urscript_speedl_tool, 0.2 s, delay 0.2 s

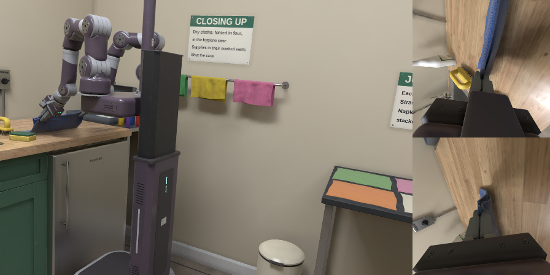R -673 265 1850, -68 66 31, 60 75 -29, 6. L -776 268 1621, -66 68 31, 61 73 -29, 7. Base. Camera 1270, 2 18 98, 100 -9 0

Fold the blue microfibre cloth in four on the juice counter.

speedl(in_tool([0.000, 0.120, 0.002, -0.11, 0.00, 0.00]), a=5) # right
rq_move(243) # right
speedl(in_tool([-0.001, 0.119, 0.002, -0.07, -0.01, 0.00]), a=5) # left
rq_move(244) # left
set_base([0.000, 0.000, 0.00])
